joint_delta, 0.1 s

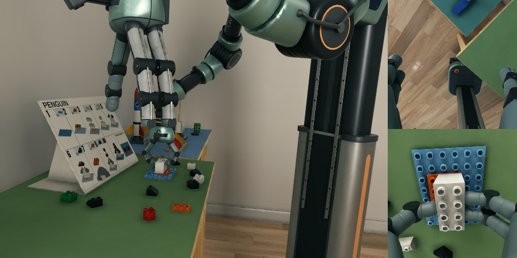R joints -34 42 92 41 -57 40, 217 -464 35, 0 0 -100, 78 -62 0, 27, tips 0 -24 128, 12 20 129, -12 20 129. L joints 39 -6 76 -5 -115 92, 593 190 314, 0 0 -100, 0 -100 0, 126, tips 0 75 145, 12 -74 147, -12 -74 147. Torso joints 863. Base. Camera 739 558 349, -53 -83 -15, -84 53 6

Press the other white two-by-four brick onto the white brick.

R496502507495498507504t500497500i500503500m500503500 L499500504500498500500 B500500500
